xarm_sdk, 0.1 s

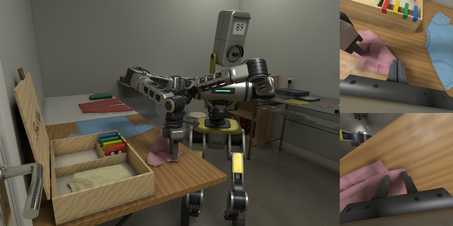R 445 -209 22, -4 -1 -100, 94 35 -4, 36. L 297 -265 99, 37 -53 -76, -81 -58 0, 2. Base. Camera 1257 -110 423, -95 -14 -27, -14 99 1
right.set_servo_cartesian([445.3, -208.8, 21.8, -177.5, -0.1, 110.4])
right.set_gripper_position(279)
left.set_servo_cartesian([297.1, -264.6, 98.8, 179.7, -40.1, -54.3])
left.set_gripper_position(17)
base.move(0.0, 0.0, 0.0)

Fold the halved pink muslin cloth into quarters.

right.set_servo_cartesian([445.3, -208.8, 20.8, -177.6, -0.1, 110.4])
right.set_gripper_position(240)
left.set_gripper_position(34)
base.move(0.1, 0.0, 0.0)
